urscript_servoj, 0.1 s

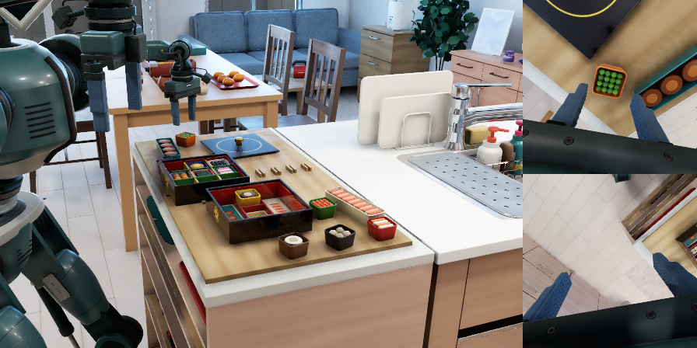R joints -21 135 46 97 -47 98 -143, 391 -273 359, 0 0 -100, 0 100 0, 110. L joints 91 119 -90 109 -90 90 -35, 209 580 97, 0 0 -100, -43 -90 0, 58. Torso joints 379. Base. Camera 750 -1057 590, -17 92 -37, 98 18 0
servoj([-0.3738, 2.3526, 0.8056, 1.6971, -0.8152, 1.7099, -2.4989]) # right
rq_move(0) # right
servoj([1.5800, 2.0803, -1.5717, 1.9087, -1.5726, 1.5749, -0.6139]) # left
rq_move(119) # left
set_torso([0.379])
set_base([0.000, 0.000, 0.0000])

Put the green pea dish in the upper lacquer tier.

servoj([-0.3741, 2.3537, 0.8059, 1.6966, -0.8149, 1.7098, -2.4986]) # right
servoj([1.5649, 2.0751, -1.6225, 1.9029, -1.5852, 1.5165, -0.6186]) # left
